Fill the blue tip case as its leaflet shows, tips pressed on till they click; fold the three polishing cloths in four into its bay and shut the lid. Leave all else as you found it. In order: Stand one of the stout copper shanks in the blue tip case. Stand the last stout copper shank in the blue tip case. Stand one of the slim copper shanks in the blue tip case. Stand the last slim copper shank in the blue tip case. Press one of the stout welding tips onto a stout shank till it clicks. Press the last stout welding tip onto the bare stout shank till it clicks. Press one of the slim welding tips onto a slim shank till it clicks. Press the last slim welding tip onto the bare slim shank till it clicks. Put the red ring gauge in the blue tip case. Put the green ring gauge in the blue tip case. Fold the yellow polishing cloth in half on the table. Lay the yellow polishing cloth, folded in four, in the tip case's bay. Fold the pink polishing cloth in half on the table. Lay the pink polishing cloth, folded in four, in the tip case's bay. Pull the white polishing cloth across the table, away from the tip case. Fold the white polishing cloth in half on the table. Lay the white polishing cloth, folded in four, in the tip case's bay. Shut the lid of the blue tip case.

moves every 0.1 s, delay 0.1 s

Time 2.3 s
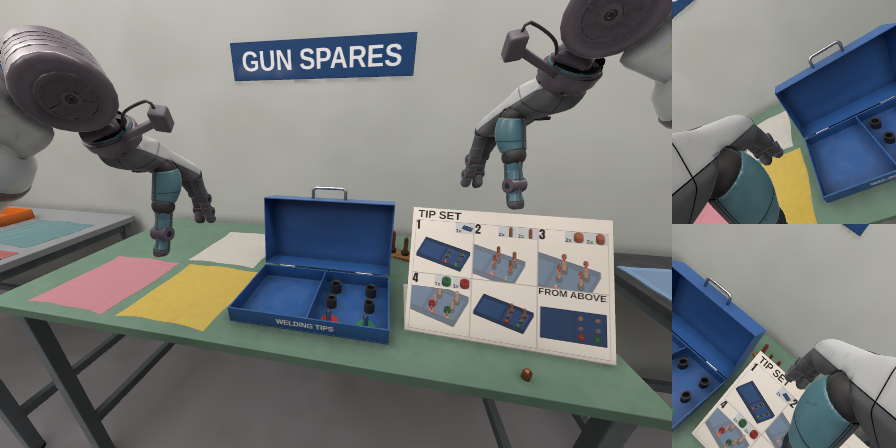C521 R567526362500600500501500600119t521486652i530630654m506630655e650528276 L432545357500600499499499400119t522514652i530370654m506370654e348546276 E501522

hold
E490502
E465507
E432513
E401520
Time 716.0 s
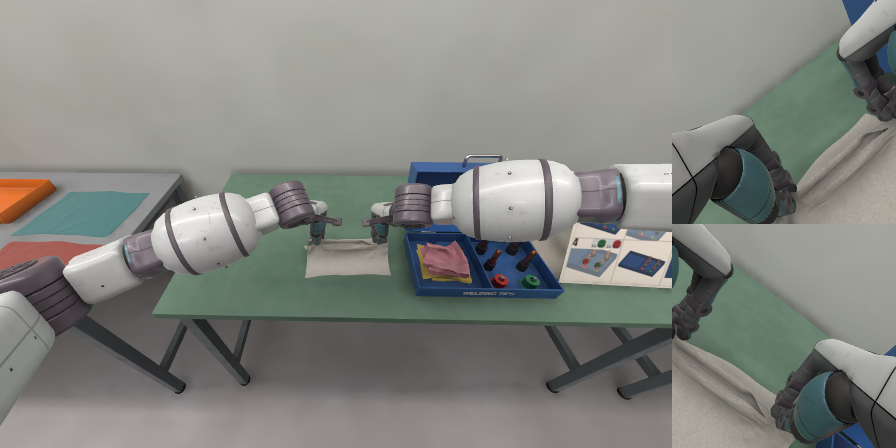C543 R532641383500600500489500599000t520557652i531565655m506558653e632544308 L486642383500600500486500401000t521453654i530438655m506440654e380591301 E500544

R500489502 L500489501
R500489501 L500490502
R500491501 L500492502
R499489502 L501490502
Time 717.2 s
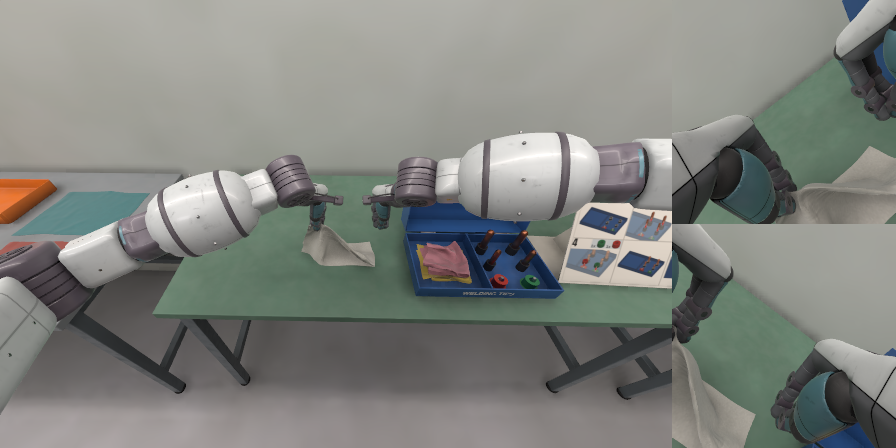C543 R532628386500600500490500599000t520556652i531565655m506558653e632537307 L486629386500600500486500401000t521453654i530438655m506440654e381586305 E500544

R500495501t502506498i499491497m500501500 L500494502
R500497501t502505498i500492497m500501501
Rt501498500i500496499m499503502 L500499500
Rt501497500i500497499m499504502
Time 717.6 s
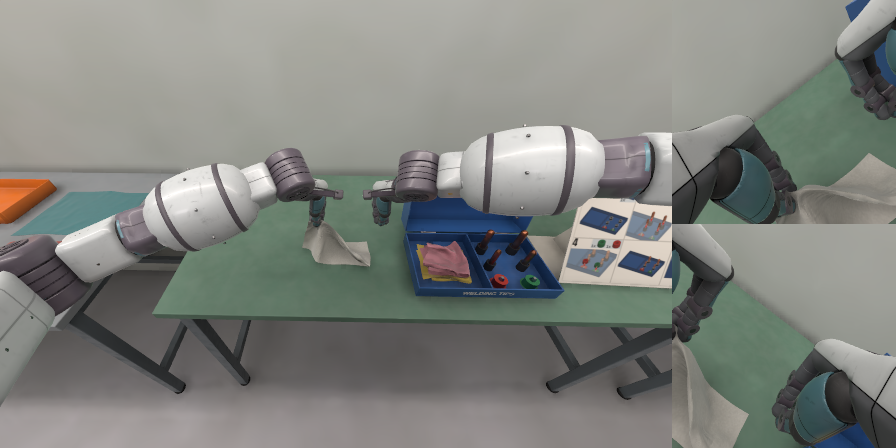C543 R532625386500600500490500599000t521556652i531567655m506560653e632536307 L486626387500600500486500401000t521453654i530438655m506440654e381584306 E500544

L500500500
hold
hold
Rt501500500i500499500
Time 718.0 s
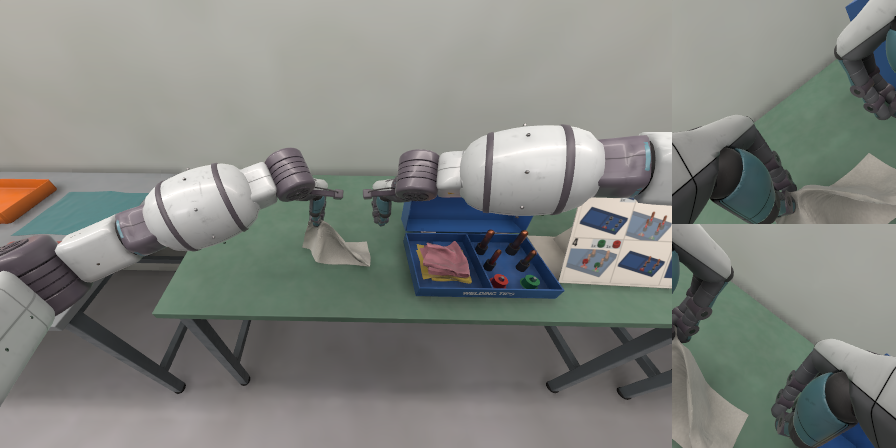C543 R532625386500600500490500599000t520553652i531565655m505564654e632536307 L486626387500600500486500401000t521453654i530438655m506440654e381584306 E500544

hold
R500500500500500501500t501495501i500504501m499505501 L500499500
R499500499500500502500t501481502i502517502m498518503 L499497500
R499499498500500504500t501470502i501528501m500525501e503499497 L498492499
R498499496500500506500t500471500i499527499m501519499 L497488499
R496499495500500507500t500482499m502514498 L496485499
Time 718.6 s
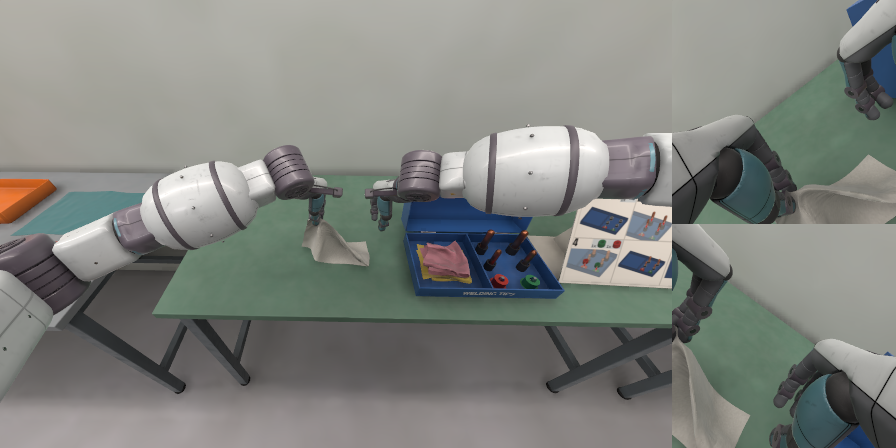C543 R531625386496600500490500600034t521531654i532586657m504584656e633536306 L485624386500600500486500401000t521453654i530438655m506440654e380583306 E500544

R496500494499500509500i499506499m501509499 L496483499
R495499494499500510500t501498500 L496482499
R496500494499501510500t501500500 L495482499
R495500494499500510500i499500500 L494483499
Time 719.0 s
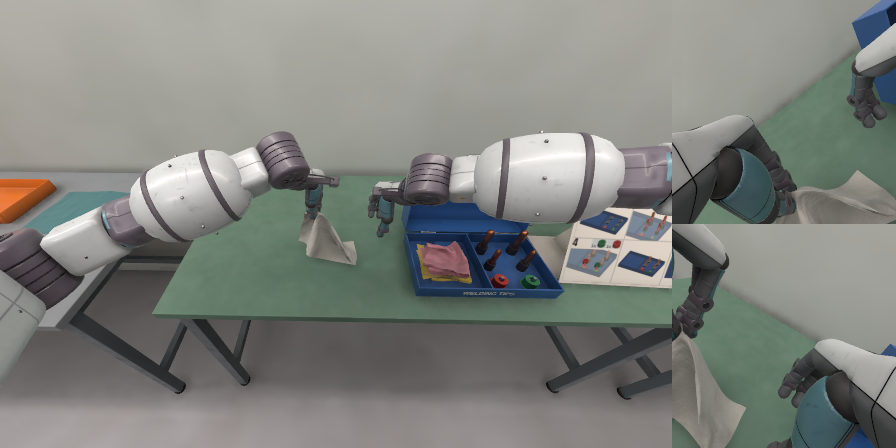C543 R529625383483599499490500600057t521519653i531597655m505596655e637538303 L484617386500600500486500401000t521453654i530438655m506440654e379581306 E500544

R495500495499500510500 L494482499499500499500
R495500495499501510500t500501501i499499500m501500500 L494482498e494489500
R494500494499501510500 L494482498e494488500
R494500495500500510500 L493483498
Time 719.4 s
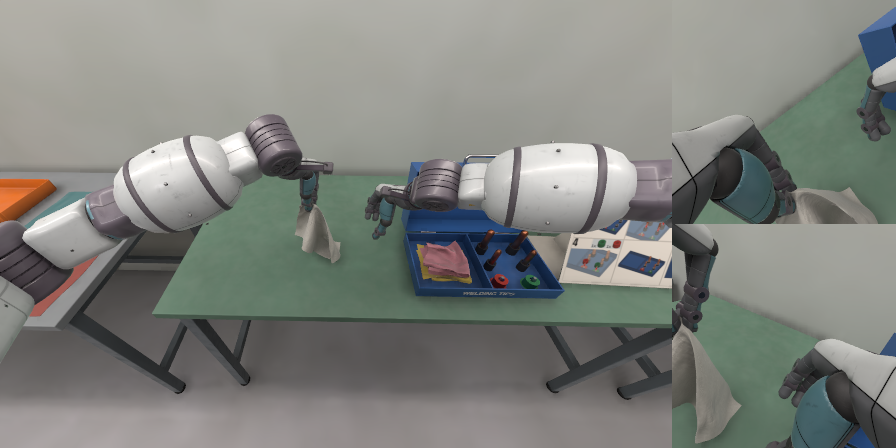C543 R526624381470595497491500600056t521520653i530596655m506596655e641542299 L481609385501600500486500401000t521453654i530438655m506440654e377577306 E500544

R494501495500500510500 L493483498
R494501495499500510500 L493483498
R493501496499501510500 L493483499
R493502497500501510500 L492483498
